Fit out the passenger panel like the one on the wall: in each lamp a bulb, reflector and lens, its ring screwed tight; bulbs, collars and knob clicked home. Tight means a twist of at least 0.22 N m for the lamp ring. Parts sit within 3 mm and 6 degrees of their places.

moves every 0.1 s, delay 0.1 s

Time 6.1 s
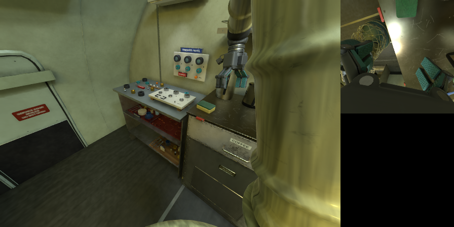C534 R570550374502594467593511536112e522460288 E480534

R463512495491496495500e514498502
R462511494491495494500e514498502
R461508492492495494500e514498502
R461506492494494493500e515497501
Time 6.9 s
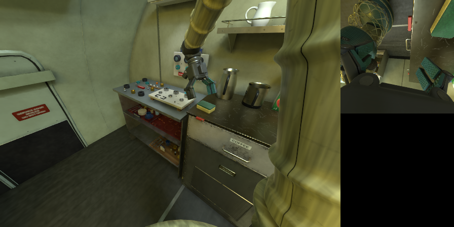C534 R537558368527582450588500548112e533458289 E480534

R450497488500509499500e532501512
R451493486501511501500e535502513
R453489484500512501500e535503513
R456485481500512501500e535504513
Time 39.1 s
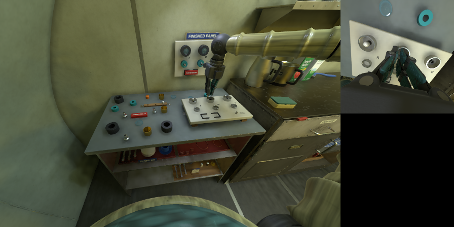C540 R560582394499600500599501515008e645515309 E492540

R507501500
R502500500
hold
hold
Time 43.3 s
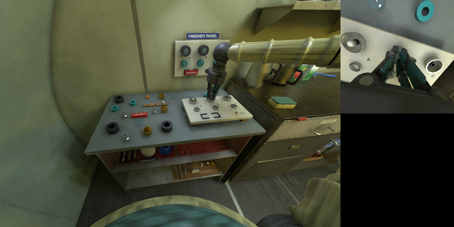C540 R562589394500600500599500515007e646517309 E492540

hold
hold
R500500499
hold
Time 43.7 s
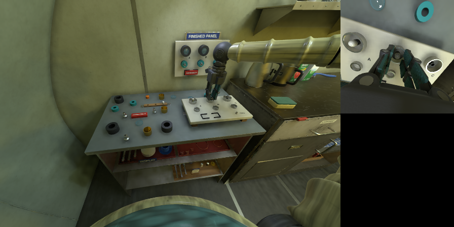C540 R562589394500600500599500515027e646517309 E492540

hold
hold
R499493500
R498485500500500500524
R494477500e497494499
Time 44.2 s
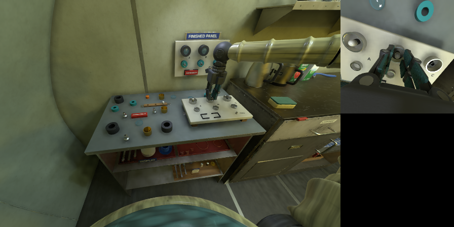C540 R562588394500600499599500515027e646517309 E492540

R489475500
R481478501
R473484502
R465490503e478487514
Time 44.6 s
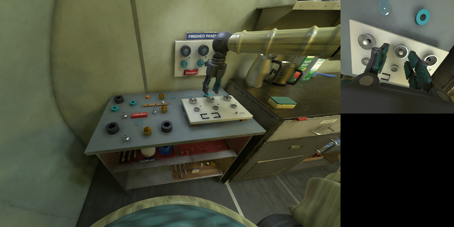C540 R556577394500600500599500515051e640511311 E492540

R458497503e473488518
R452503503e468488522
R448507504e465488523
R448511504e464490524
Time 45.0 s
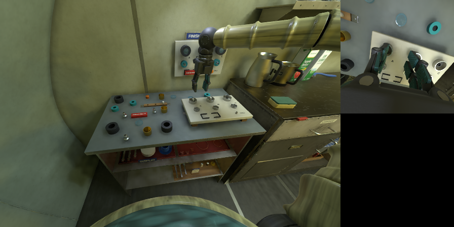C540 R537577395500600499599500515051e627505320 E492540

R448513504e463493523
R449515504e462496523
R449517503e462498523
R450517503e461499522
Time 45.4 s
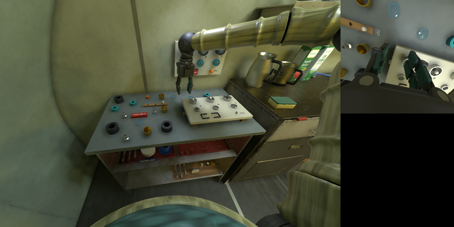C540 R518581397501600499599500515051e614503328 E492540

R451517504e461500521
R456515504e465502518
R463513503e470502515
R474510502e479502510
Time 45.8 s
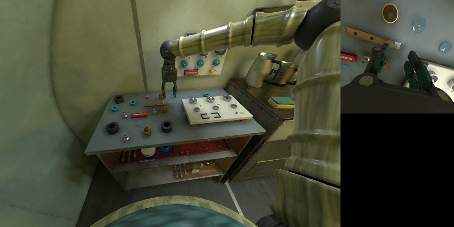C540 R498589398501600499599500515051e597503337 E492540

R483506501e488501505
R493502500
R498500500
hold
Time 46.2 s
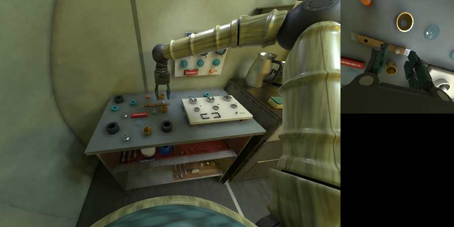C540 R489592399500600499599500515051e590504340 E492540

hold
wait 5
R501500500
hold
hold
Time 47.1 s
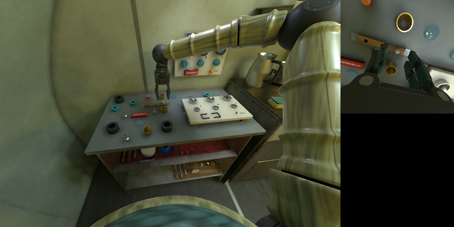C540 R490592399500600500599500515051e590504340 E492540

hold
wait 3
R499504499500500500478
R499510499
R500515500
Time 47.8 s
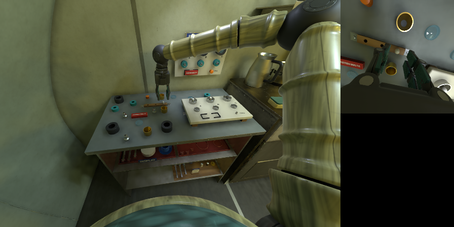C540 R490594399500600499599500515028e590504340 E492540

R500517500
R500515500e501507504
R500510500e502506503
R500505500
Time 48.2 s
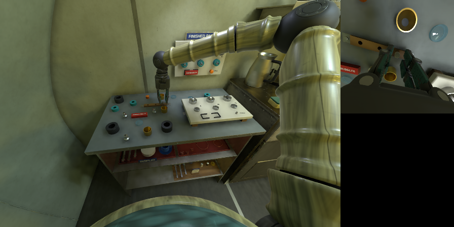C540 R490600399500600499599500515029e590506342 E492540

hold
hold
R500500500500500500471
hold
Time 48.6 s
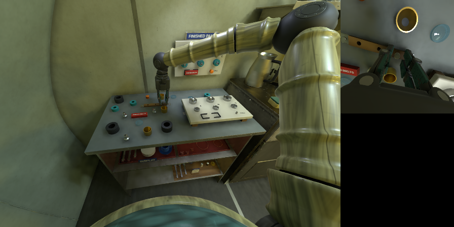C540 R490600399500600499599500515028e590507342 E492540

hold
hold
hold
hold
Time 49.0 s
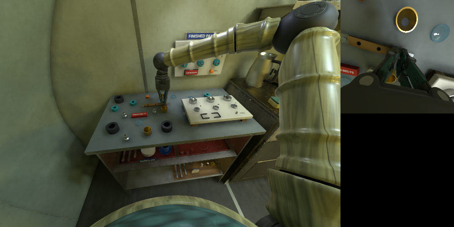C540 R490600399500600499599500515008e590507342 E492540

hold
hold
R499492500
R500484500
R504475499
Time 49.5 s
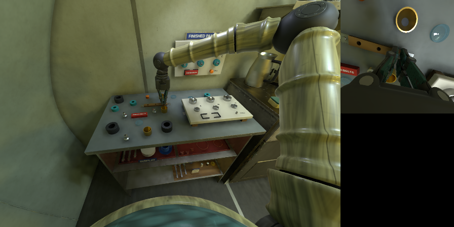C540 R490599399500600499599500515008e590506342 E492540

R510471499e512491490
R518471499e519493489
R526474500e524495486
R535478499e530497484
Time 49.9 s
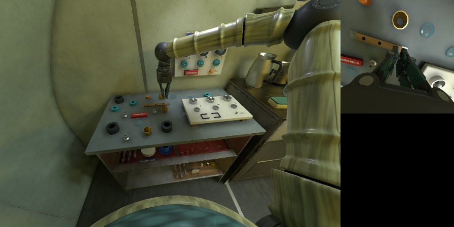C540 R495587399500600500599500515008e597502336 E492540

R543482499e535499482
R549485500e539501480
R553490499e541505479
R554493499e541507479
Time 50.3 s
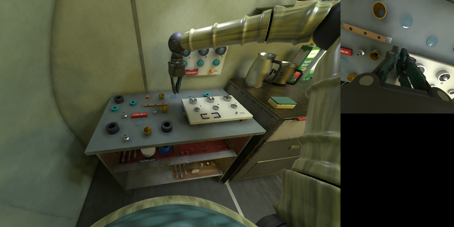C540 R512580399499600500599501515008e609502330 E492540

R554495499e540509479
R554497499e539511478
R555499499e537513478
R555499500e536514478
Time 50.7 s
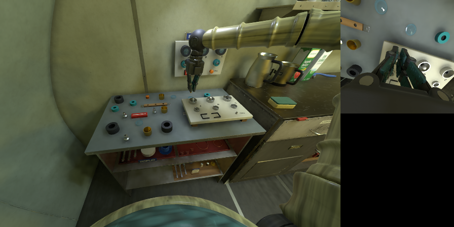C540 R535578398499600500599501515008e627506321 E492540

R554500499e535515478
R554501499e533516477
R554502499e532517477
R554503499e530519478
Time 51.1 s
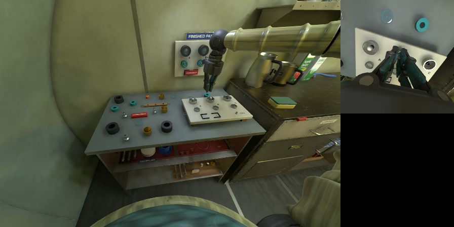C540 R562578398499600500599501515008e646515309 E492540

R553503500e528519478
R548505500e524519481
R539507500
R526508500
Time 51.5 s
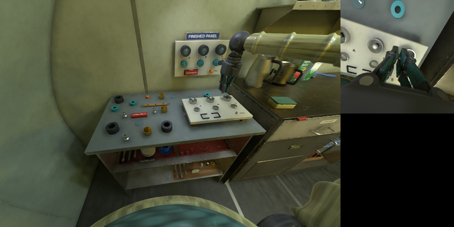C540 R581579398499600500599501515008e654522302 E492540

R514508500
R505504500
R501501500
hold
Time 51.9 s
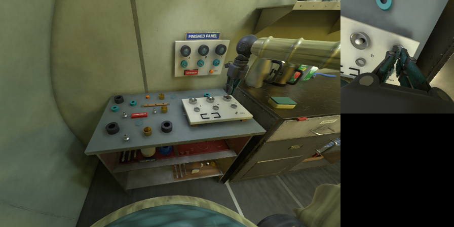C540 R589583398500600499599500515008e658525299 E492540

hold
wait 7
R499504499
R498508498
R499509499
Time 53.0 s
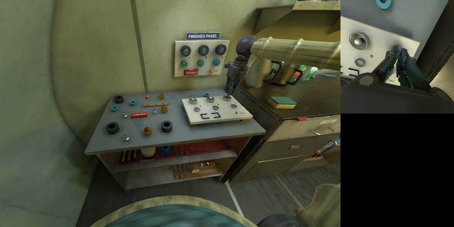C540 R589584398500600500599500515008e658526299 E492540

R499508499501500500500
R499507499
R499505499
R499503500
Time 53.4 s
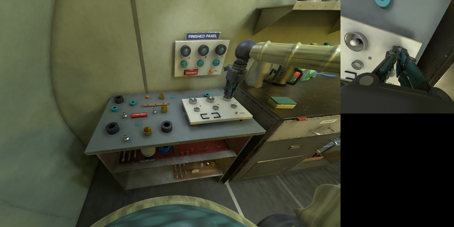C540 R589587397500600500599500515008e659527299 E492540

hold
hold
hold
R499502500
R499506500
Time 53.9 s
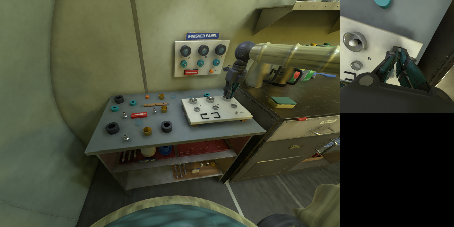C540 R589588397500600500599500515008e659527299 E492540

R499509500
R499510500
R499513500e502508502
R499515500
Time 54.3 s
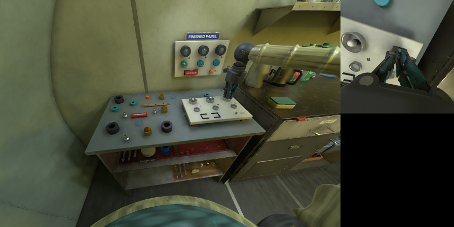C540 R589589398501600501599499515008e659527299 E492540

R499516500
hold
hold
R499511500
R499507500
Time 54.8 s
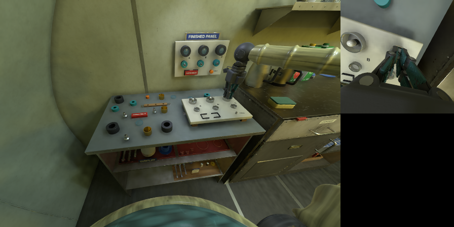C540 R589589398501600501599499515007e659528300 E492540

R499503500
R499499500
R499498500
hold
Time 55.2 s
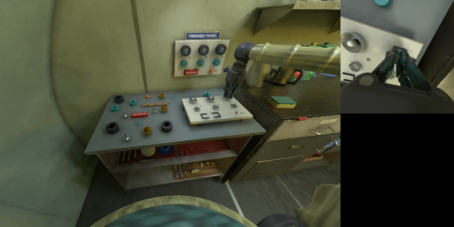C540 R589589397500600500599500515007e659527299 E492540

hold
R499498500500500500519
hold
hold
hold
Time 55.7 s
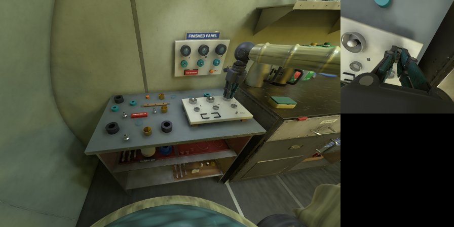C540 R589588397500600500599500515027e659527299 E492540

hold
hold
hold
R499493499
R497486499500500500540
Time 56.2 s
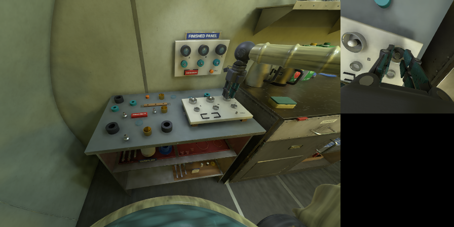C540 R589588397500600500599500515027e659527299 E492540

R489484495500500500540
R480487490500500500538e496494502
R469491484e495493503
R461494480
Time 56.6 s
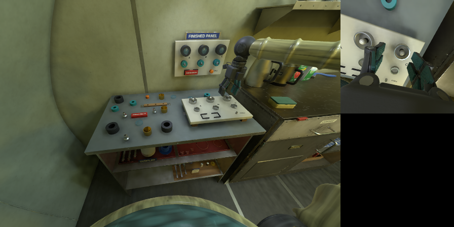C540 R585583395500600500599500515071e658524299 E492540

R455497477
R452499475e486485508
R452501475e485486510
R452502476e483485511
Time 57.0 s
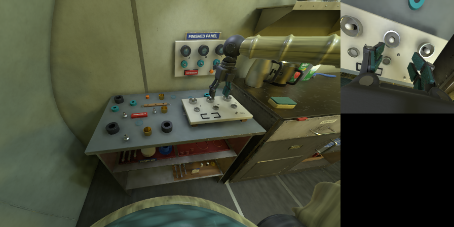C540 R564582385501600500599499515071e651517303 E492540

R451502476e480483512
R452503475e479483512
R452504475e477482513
R452505476e474482514
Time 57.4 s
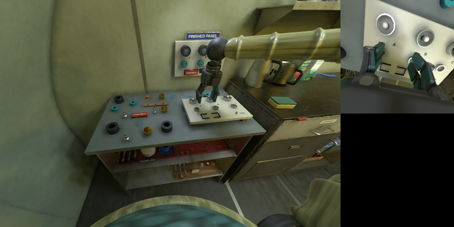C540 R546583375501600500599499515071e644511306 E492540

R452505476e472482515
R452505476e470483515
R452505476e467483515
R451506475e465483515
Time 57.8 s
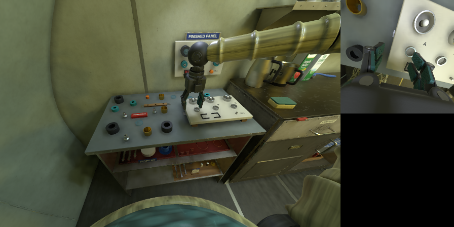C540 R524585364501600500599499515071e628501314 E492540

R451506476e463483516
R452506476e461483515
R452506476e459484514
R452506476e457486514
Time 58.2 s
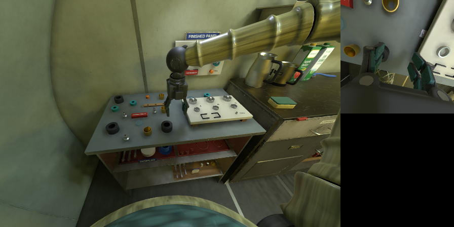C540 R503588353501600500599499515071e611493321 E492540

R452506476e456487513
R453506476e455488511
R458505479e459490509
R464504483e465493507
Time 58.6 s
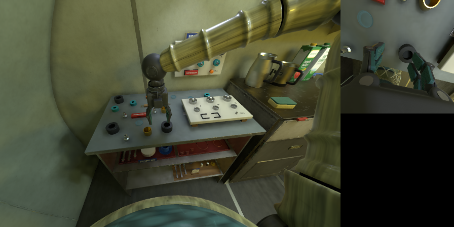C540 R486590344501600500599499515071e596488324 E492540

R474503488e475496505
R484502492e485498503
R492500496
hold
